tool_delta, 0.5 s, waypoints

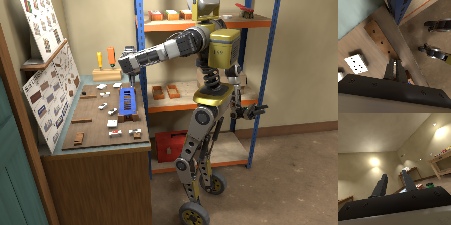R 568 723 1397, 64 -49 -59, -56 22 -80, 40. L -234 617 1541, 0 100 0, 81 0 -58, 8. Base. Camera 1504, 0 47 88, 100 1 0

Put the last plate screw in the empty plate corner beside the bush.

R500500500 L463525450500500500492 B500500500
